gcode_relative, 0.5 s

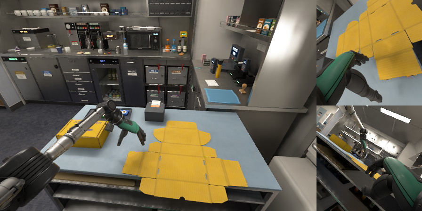R 256 -31 7, 61 46 -64, 51 39 77, 34, tips 15 23 125, 24 71 125, 6 71 125, -10 41 66, -21 39 59. L 583 264 57, -5 11 -99, -40 91 12, 96, tips 15 10 124, 21 -104 125, 4 -105 126, -13 -105 122, -28 -103 103. Base. Head 13 30. Camera 101 19 593, 83 19 -53, 22 -98 -1

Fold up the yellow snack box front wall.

T1 G91 G1 X0.0 Y0.0 Z0.0 A0.0 B0.0 C0.0 S33.9
T2 G91 G1 X-0.3 Y0.0 Z0.2 A0.0 B0.0 C0.0 S95.6
M100 (base) 27.3 5.6 -1.7
